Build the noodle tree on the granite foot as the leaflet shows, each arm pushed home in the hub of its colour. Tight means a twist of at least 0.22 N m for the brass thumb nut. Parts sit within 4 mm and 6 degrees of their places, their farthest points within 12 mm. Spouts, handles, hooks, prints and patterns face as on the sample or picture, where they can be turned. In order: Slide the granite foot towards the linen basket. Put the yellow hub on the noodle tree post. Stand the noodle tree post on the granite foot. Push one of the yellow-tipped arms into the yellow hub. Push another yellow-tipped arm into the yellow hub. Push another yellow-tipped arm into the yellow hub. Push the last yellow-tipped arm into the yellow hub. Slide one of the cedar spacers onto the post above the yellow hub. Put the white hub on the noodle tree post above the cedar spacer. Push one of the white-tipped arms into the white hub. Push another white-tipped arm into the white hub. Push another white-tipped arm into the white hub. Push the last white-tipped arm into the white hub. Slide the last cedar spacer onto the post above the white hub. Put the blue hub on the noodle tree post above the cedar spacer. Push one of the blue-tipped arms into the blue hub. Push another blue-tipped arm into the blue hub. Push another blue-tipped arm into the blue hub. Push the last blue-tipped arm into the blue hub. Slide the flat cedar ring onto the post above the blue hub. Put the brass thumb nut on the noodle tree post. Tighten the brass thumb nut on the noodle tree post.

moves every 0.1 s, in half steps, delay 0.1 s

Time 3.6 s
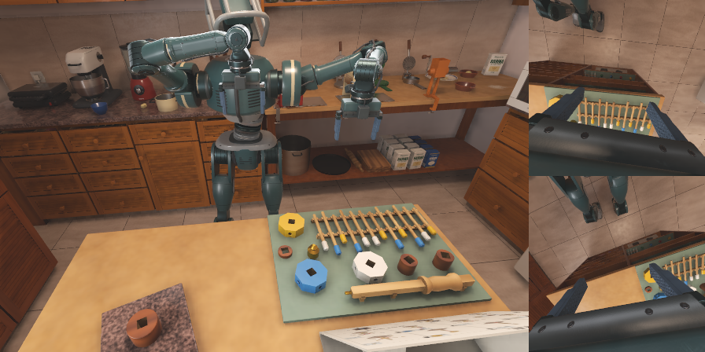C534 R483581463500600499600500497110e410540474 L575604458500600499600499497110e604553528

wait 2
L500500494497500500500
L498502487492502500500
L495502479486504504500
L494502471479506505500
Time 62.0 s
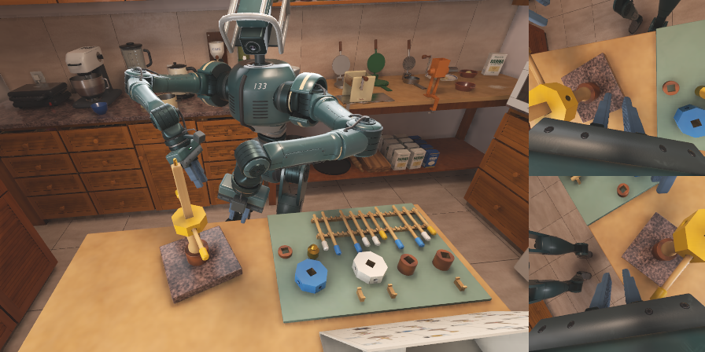C534 R452619419534593486478494403021e393563491 L483623384477595521594527480021e561577406

B500511537
L501500499 B499514546
B499517555
B499520562
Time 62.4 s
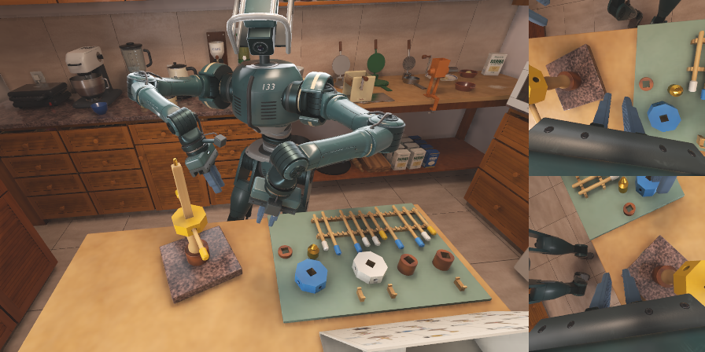C534 R469619412536593490489494401021e401563478 L503623380475595518596527491021e576577411

B499522569
B498523575
B498524579
B498525581
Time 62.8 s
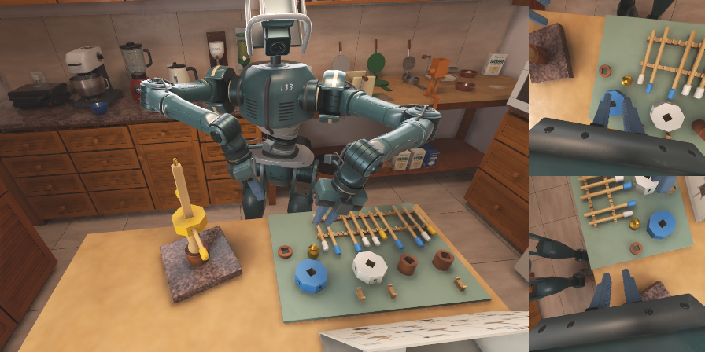C534 R505619403537593499512494401021e426563449 L546623380471595512595527514021e612577428

B498526583
B498525581
B498524580
B498523575
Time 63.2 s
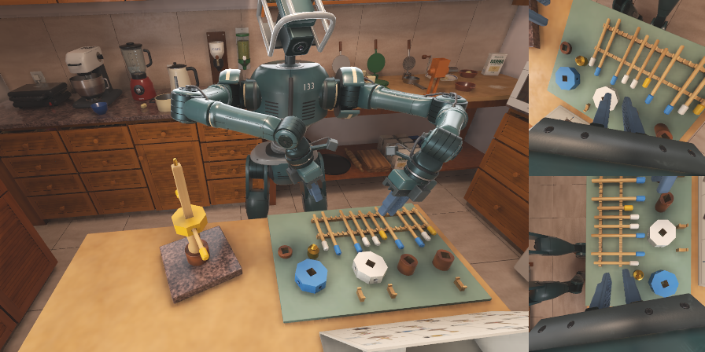C534 R540619402536593507533494406021e448563432 L584623388469595506590527534021e635577447

B498522571
B499521566
B499518558
B499515550
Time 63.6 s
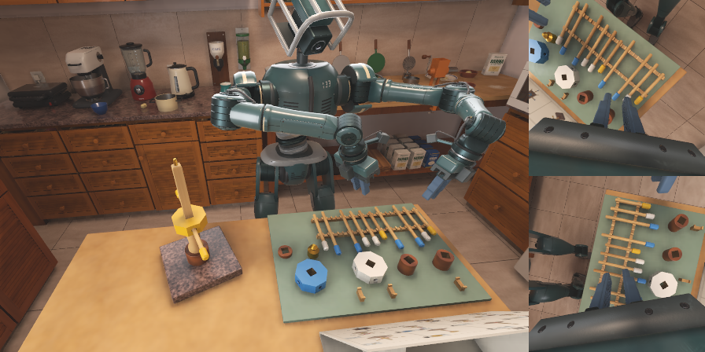C534 R572619408534593514552494415021e477563419 L618623404469595499581527551021e657577473

B499512541
B500509531
B500506520
B500503510
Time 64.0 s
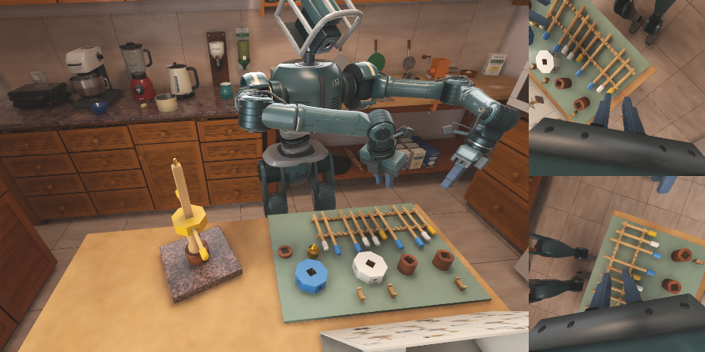C534 R588619415532593517561494421021e495563414 L635623416469595496575527560021e667577490

hold
hold
hold
hold
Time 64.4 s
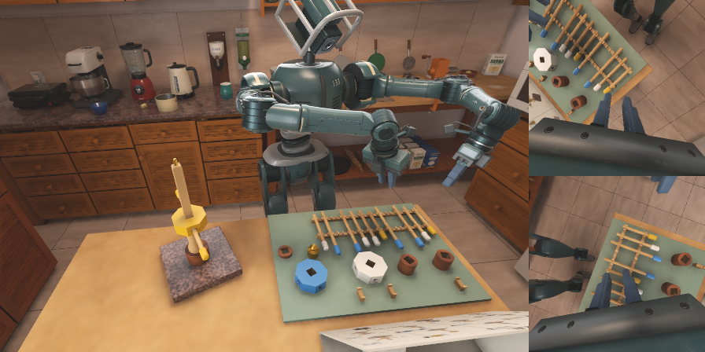C534 R589619415532593518562494421021e497563414 L636623416469595496575527561021e668577492

hold
hold
R499512499500488500500 L497510500504506496500
R499524499501472499500 L492520500511514491500
R498536496503458497500 L487532499518524486500
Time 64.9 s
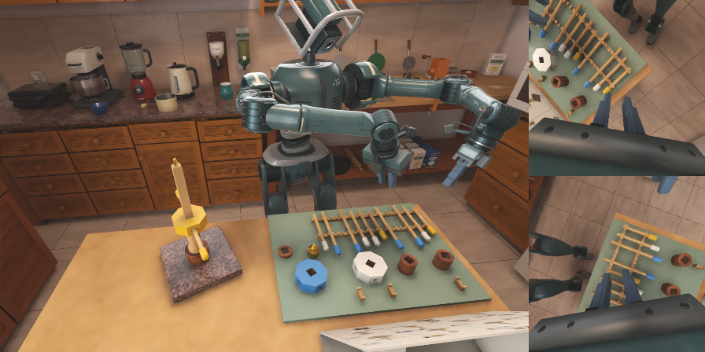C534 R589620415532593519564493423021e498564413 L636624417470595497576526560021e668577491

R497544495501450496500 L484542499520530483500
R496550496502446494500 L482546500524534482500
R496548496502444491500 L482546502526534483500
R497548495504444490500 L480544501529534486500
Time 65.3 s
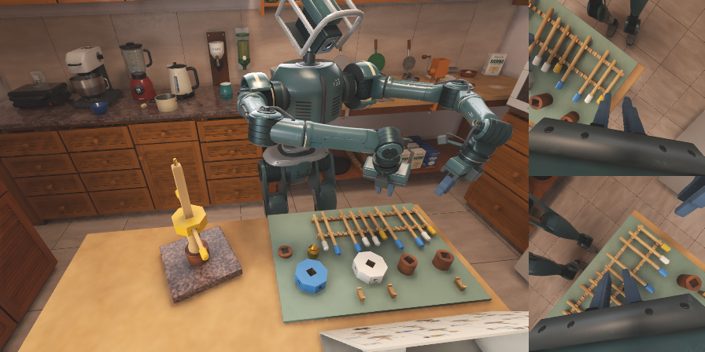C534 R589629414526592530586493449021e501573413 L633632417482597516589508546021e661578480

R497548495505444488500 L482546500530534487500
R497548495506446487500 L482542500529532488500
R496546496508448485500 L483538501526530491500
R497536497506460487500 L489528501521524495500
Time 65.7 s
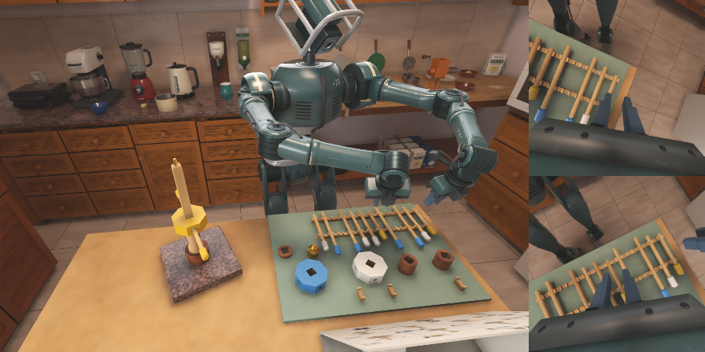C534 R588640413517588544599485491021e509585414 L628642417500591541598491520021e647582464

R499526499504470490500 L492522500517516496500
R499514499502484494500
hold
L500500500
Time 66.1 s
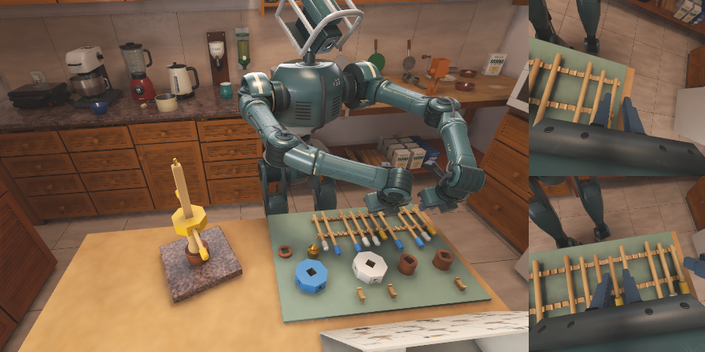C534 R587645412514586550597479508021e512589415 L627645417506586550599488509021e641584461

hold
hold
hold
R499518499 L500520500
R499538499 L501538501500502500500
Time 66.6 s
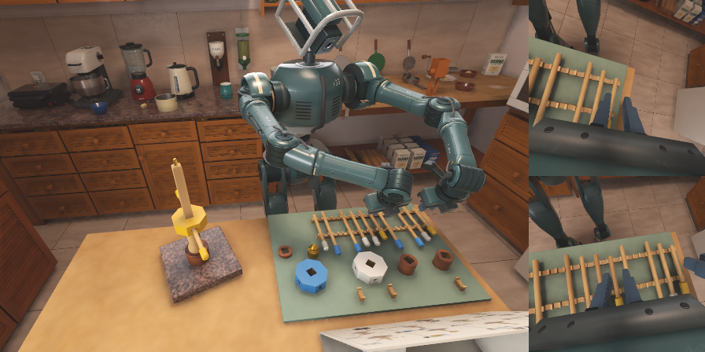C534 R587645412514586550597479508021e512589415 L627646417506587550599488510021e642584461

R500548500 L500546503
R500544500 L500542500
R500536500 L500536500
R500530500 L500530500
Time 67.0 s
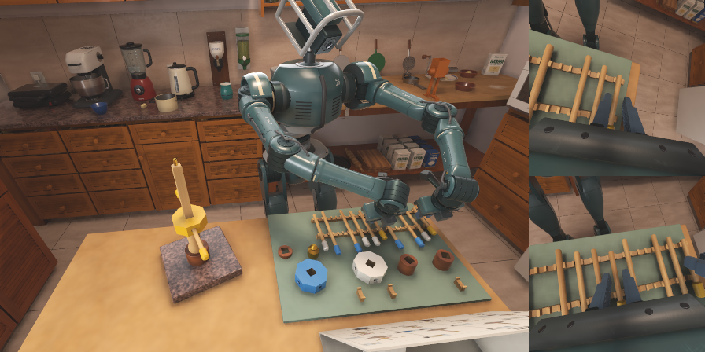C534 R587654412514586550597479508021e513593416 L627655417506586550599488509021e640589460

R500516500 L500518500
hold
hold
R500500500499500501479 L500498500500500500479
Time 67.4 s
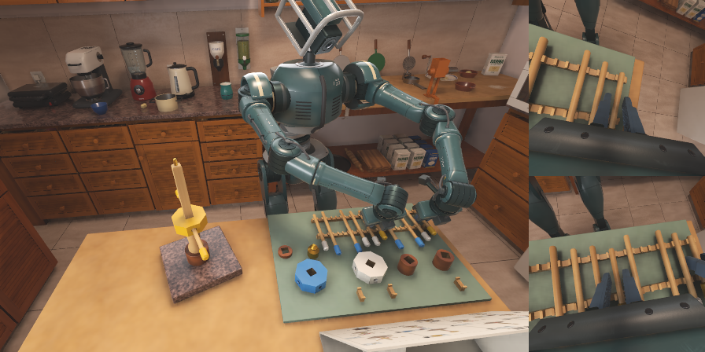C534 R587657412514586550597479508021e513595417 L627658417507586550599487509021e639591460

L500500500
hold
hold
L500500500
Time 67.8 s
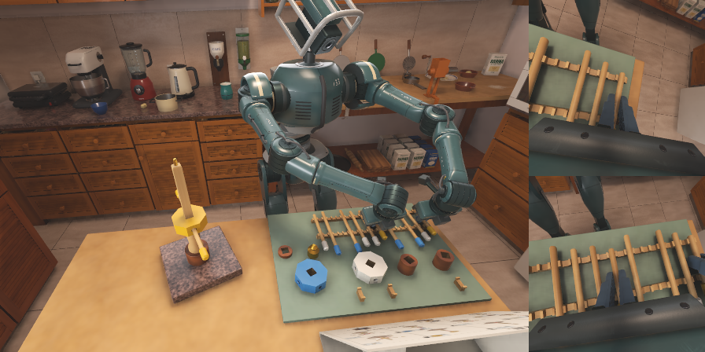C534 R587657412513586549598480509009e514595417 L627658417507586550599487509009e639591460

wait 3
R500476500 L500490500
R499448499 L500478500
R490418496499502499500e475448483 L500466500
R477404496 L500458500
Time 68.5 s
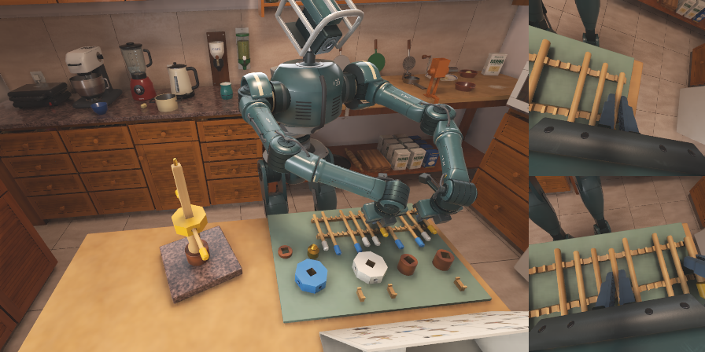C534 R587652412513586549598480508009e512593416 L627656417507586550599487509009e640590460

R451408491499508499500 L496448499500496500500
R430422486497512500500 L489442498499494499500
R412430481497514500500 L476446494493488496500e506460500
R410436481497514500500 L464456492490480494500e503456500
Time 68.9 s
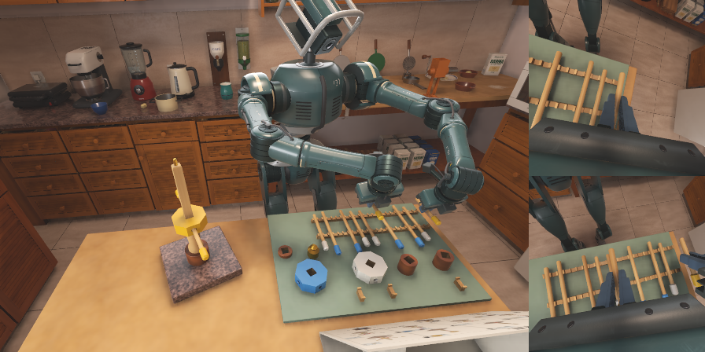C534 R578633410517587546598479503009e499581412 L626645417506587549599487511009e642585461

R410436481497514500500 L456472490490472494500
R410436481497514500500 L450484487487470494500
R408438480497514500500 L447490487487468494500
R410438481497514500500 L447490487487468494500
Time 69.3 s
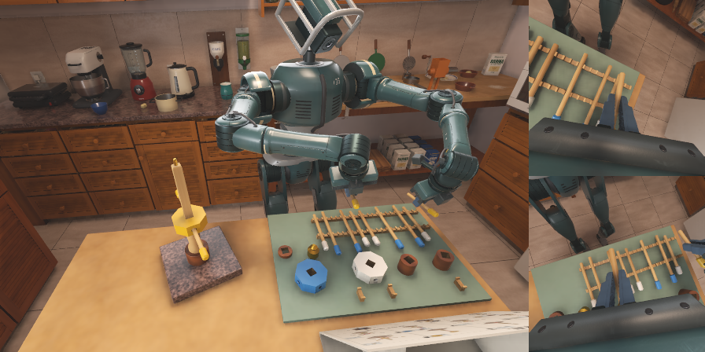C534 R559620406522588542597479493009e477574412 L617639414502590543594484529009e641578461

R410438481497514500500 L448490486488468495500
R410438481496516499500 L448490486487468496500e494484498
R410438481497516497500 L447490487487468496500
R410436481499514499500e431482538 L448490489489468498500
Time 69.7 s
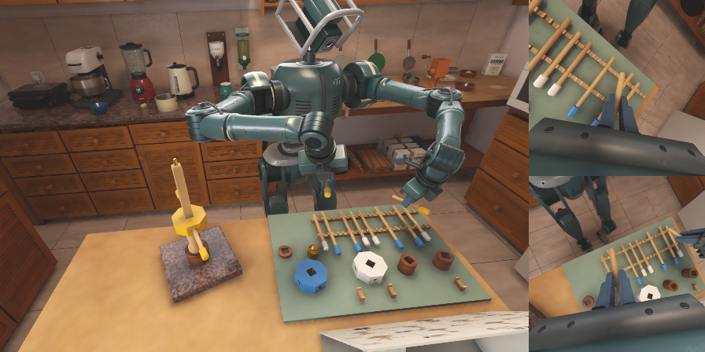C534 R539607402527589537596477483009e459569418 L606637411497594534584484552009e640576460

R408434480499514499500e440478537 L447488487490466499500
R410438481499516499500e445484537 L448490489490466499500
R410438481499516499500e452488535 L447490487490466499500
R410438481499514499500e459490533 L448490486490468499500e490502494
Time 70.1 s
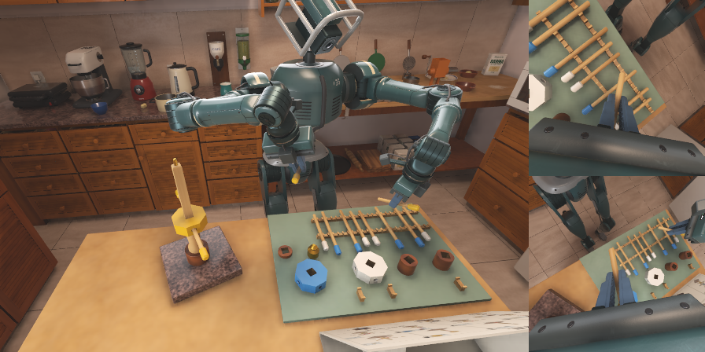C534 R520593398533589532593475473009e446566426 L595635409491597524568488572009e639574459

R408436480499514499500e465490530 L448488486492466500500
R411438480499514499500e472488529 L448490489492466500500
R411436480498516496500 L450490487492468503500
R412438481498516496500 L454492488492470503500
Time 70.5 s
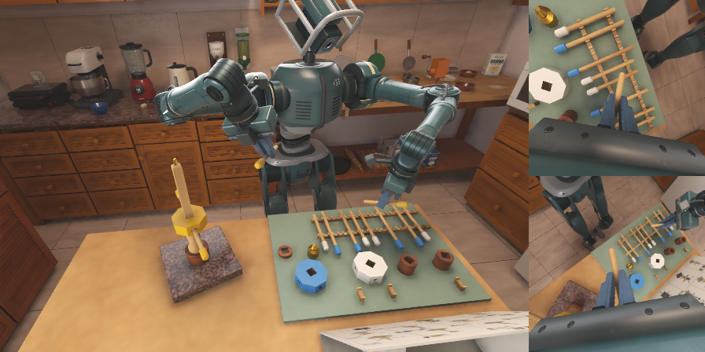C534 R501580394538589527589473463009e438563432 L584632406487598515549493587009e636574457

R417442482500514497500e485460529 L461492489495476503500
R425448484499512499500e488436538 L468494493496482502500
R437454487499510499500e495434536 L478494494496484502500
R450464490499508499500e502446528 L484496497497488503500
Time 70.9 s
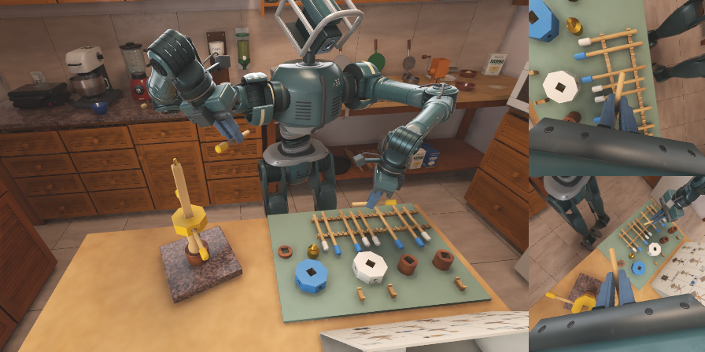C534 R483567390543587522584470454009e434556439 L575631404483598508532498595009e633573456

R468478493500506500500e504464517 L490498496499494501500
R486492495e503484508
hold
hold
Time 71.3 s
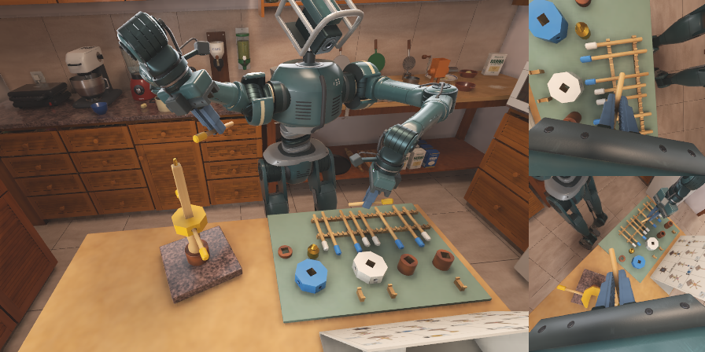C534 R475562389545587520581470451009e435548443 L573630403482598505527500596009e633572456

L500500500
B500498497
B500492489
B500484479
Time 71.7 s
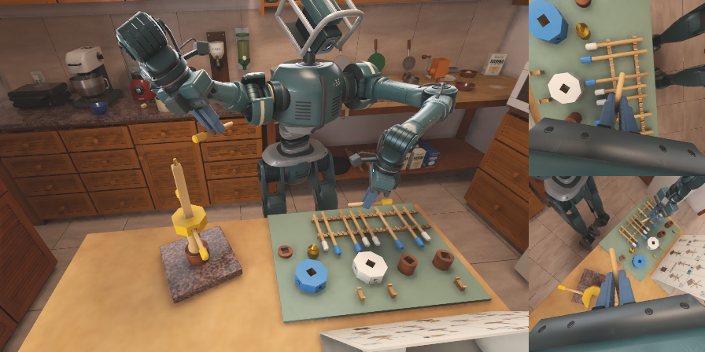C534 R473562389544587519581470450009e433548443 L571630402482598506528500596009e631572454

B499476469
B499471462
B498468459
L500500500500498500500 B498467457
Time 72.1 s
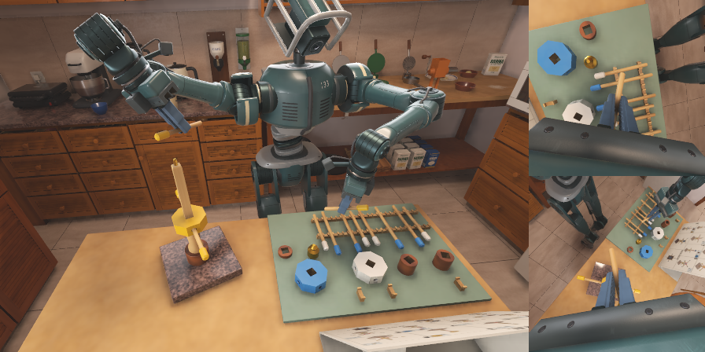C534 R452562393546587515576470443009e420548449 L551630397483598507537500593009e618572446

B498470460
B499474466
R504498501 B500480474
B500488483
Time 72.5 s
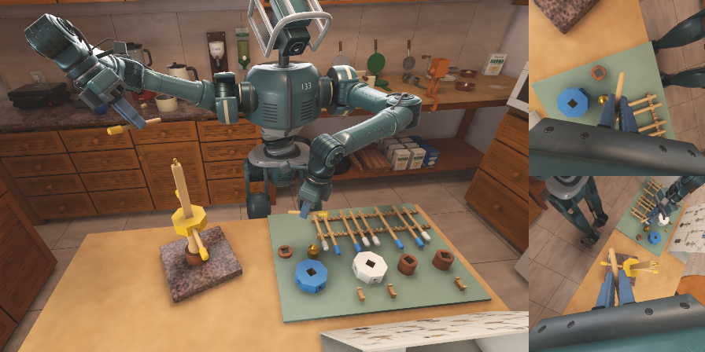C534 R427562400548587510569470435009e400548460 L525630394484598509546499589009e597572434

hold
hold
hold
hold
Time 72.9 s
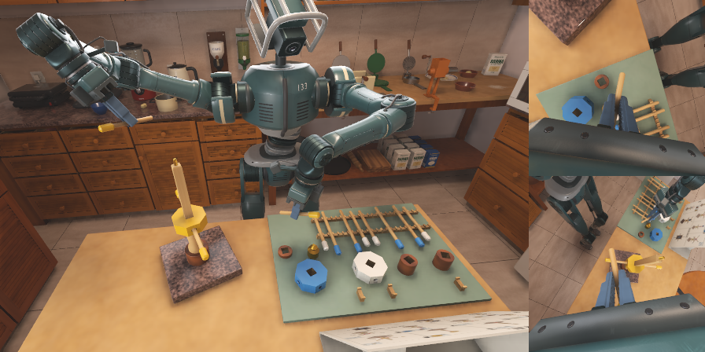C534 R424562402548587509568470433009e396548464 L521630394483598509547500588009e591572431

hold
hold
hold
hold
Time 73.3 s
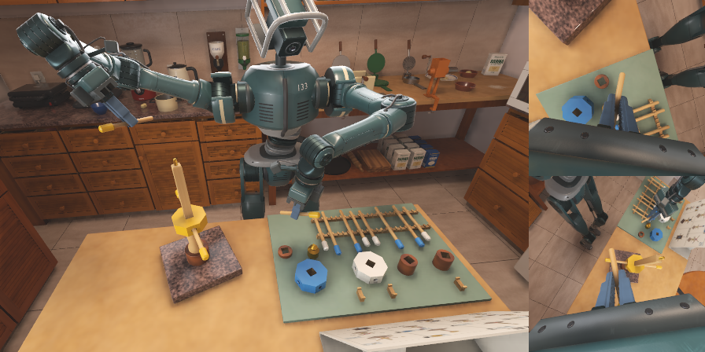C534 R423562402548587509568470433009e396548464 L521630394484598509547500588009e592572431

hold
R501518490500502500500 L487498499499492501500
R503540476499506499500 L470494500497482503500
R503566460500510497500 L450490499496470507500
R503582452498512496500 L438486498496462510500
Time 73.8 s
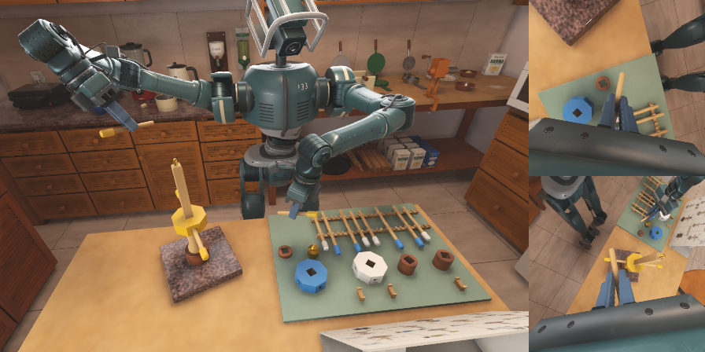C534 R424566400548587508567469432009e395550463 L518630394482598507542501591009e590572431

R505592446498514496500 L426484499496456513500
R505592446498514496500e500524482 L422482497495452514500
R507594444500514494500e505522480 L419482498497450516500
R505590446498514493500e506524476 L423484499498452517500
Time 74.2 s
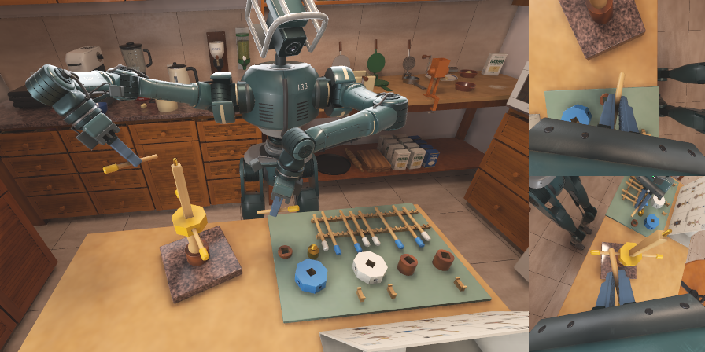C534 R425584389552586504559467426009e395555459 L503627393473596497512506599009e584570430

R504592445497514495500e508526473 L421484499500452518500
R504592445498514496500 L421482499501452520500
R505590446500514494500 L426482499503456521500
R506584449500514494500 L438484498504462520500
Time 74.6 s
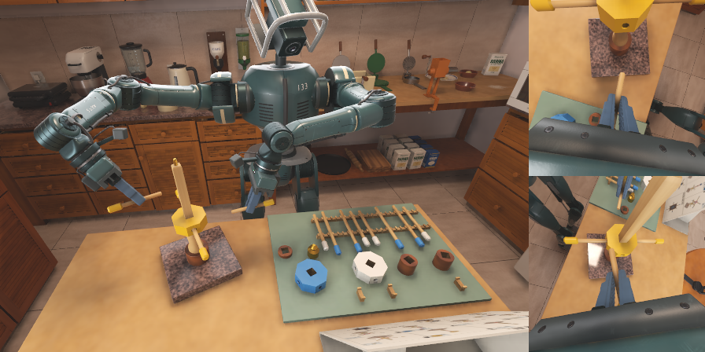C534 R426604377555583498550465421009e397561453 L487623393464592485476506597009e576568430

R506564460498510496500 L452488500502472515500
R503544473499508499500 L467492500502482510500
R501522487 L484496499500490506500
hold
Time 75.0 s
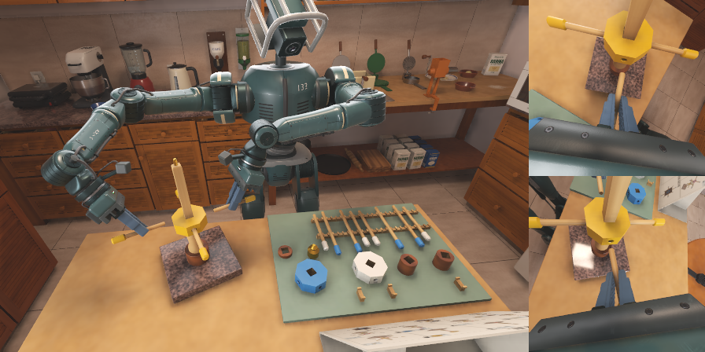C534 R427618368557582493543463418009e401567447 L476620392457588478456501590009e570567430

R500500500
hold
R501500501 L499500499
R512502505501500499500 L490504494
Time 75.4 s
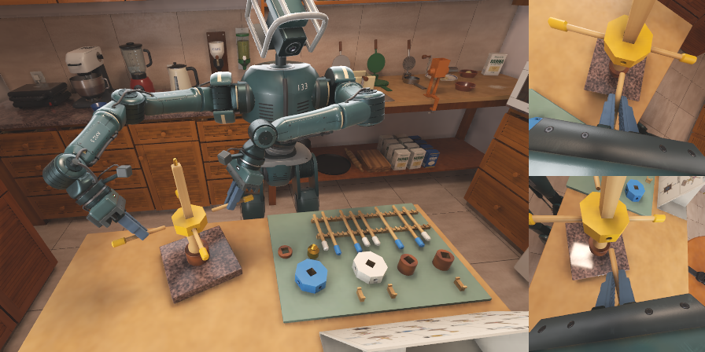C534 R427619368557582493542463417009e401567446 L475620392457587477454500589009e569567430

R520504510 L481506488501500499500
R522502511 L479504487
R518500510 L482500490
R517500507 L485500492
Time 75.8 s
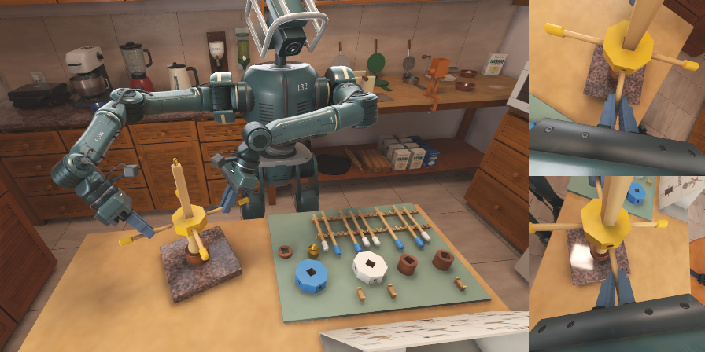C534 R431620370558581493542463417009e399567448 L472621390458588478454500589009e565568430

R516500506 L485500492
R510500506
hold
hold
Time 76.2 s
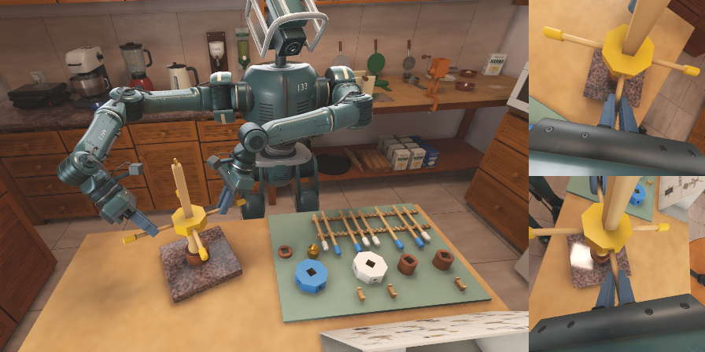C534 R432620371557582492542463417009e398567449 L470621389458588478454500589009e562569430

hold
R516500506 L488498495
R522500509501496496500e501492501 L481498491497502503500
R526500510e501490501 L475498491
R529500512e499498501 L477498493
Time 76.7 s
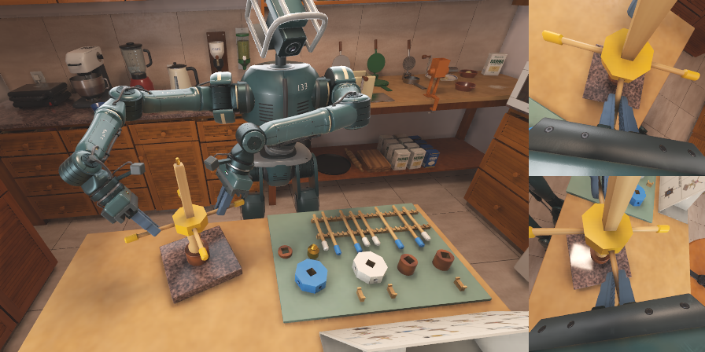C534 R433620371558581492542462417009e398566450 L469621388458588478455500589009e561569430

R529500512 L478498491
R526500513 L481498491499502504500
R520500510504496496500 L484498494
hold
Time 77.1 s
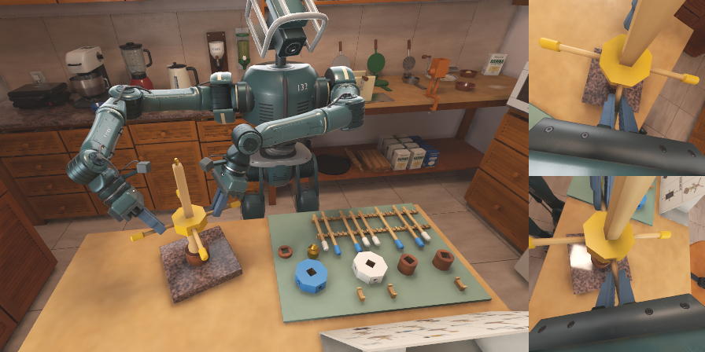C534 R436620372558581492542462417009e397566451 L466621387458588479455500589009e557570431

L489498498
hold
R513500506 L490498499497500503500
R507500504501498499500 L494500500499500501500
R499500501501500499500 L500500503500500500500
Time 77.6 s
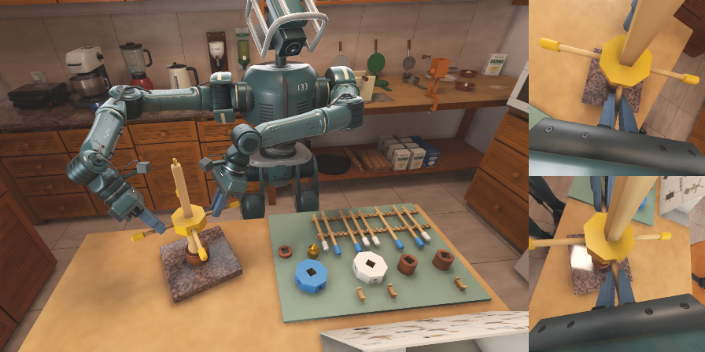C534 R436620373558581493542463417009e397566451 L466621387458588479455500589009e557570431

hold
R497500500501500499512 L501500501500500500512
R499500499500500500500
hold
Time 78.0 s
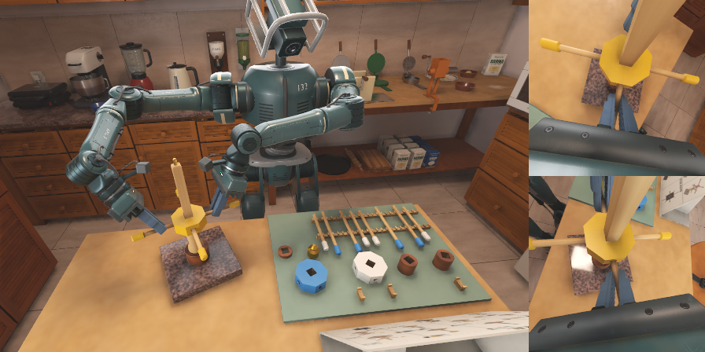C534 R436620373559581493542463417010e398566451 L466621387458588479455500589012e557570431

hold
R497496500 L501498501
R487480502 L509480505
R473460503 L522460509
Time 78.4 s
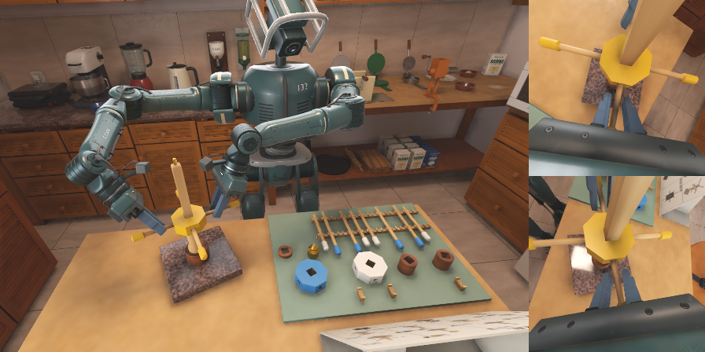C534 R436620373558581493542463417021e398566451 L466621387458588479455500589021e557570431

R463436496501506501500 L542440513
R461420487503512503540 L560438516499498501537
R474412463506526508540 L585456516496496504500
R491416444509538511540 L599482516495494506500
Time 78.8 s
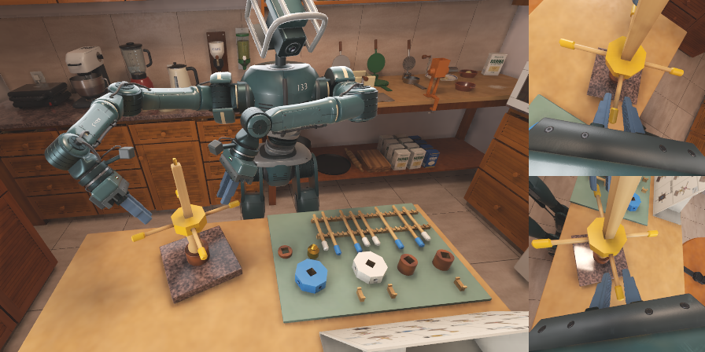C534 R429607372558581491538464415025e398563451 L474610390458588478454501589021e567563431

R503422433510544509540 L604498512495494506500e614486513
R502428438507542507540 L598500513496494507500
R500444452504532504540 L579500511498496506500
R501462469503522503533 L554502508497496503500
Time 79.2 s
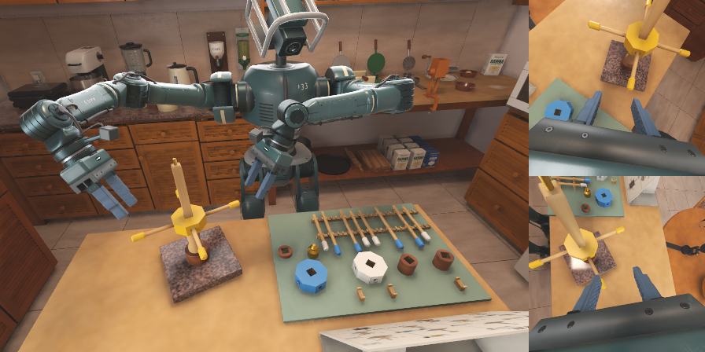C534 R428591359549585481514471405061e408555443 L495608393455585472450502587057e591560433

R499484483501512501500 L526502504
R498496493
hold
hold
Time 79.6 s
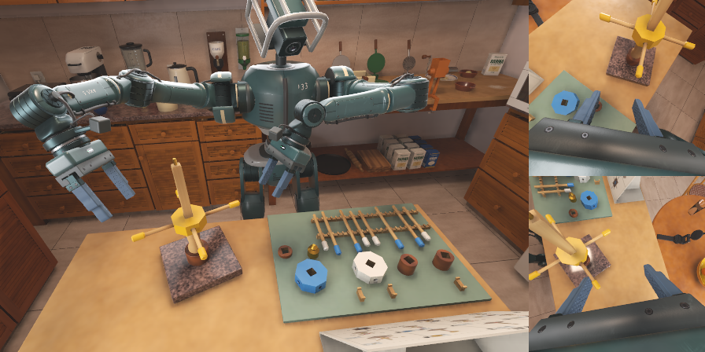C534 R428585355545586478504473404094e412553440 L502608394454583470449502586058e598560436

B500501501
B500504511
B499511528
B498518546
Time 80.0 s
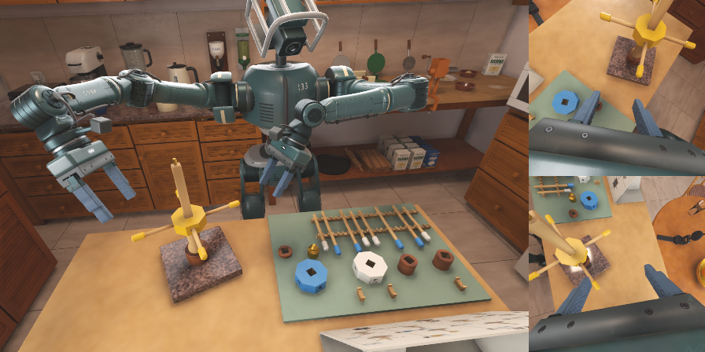C534 R430586354546586478505473404094e414553439 L504608394454584470448502585058e600560436

B497523557
B497523559
B497520551
B498515537
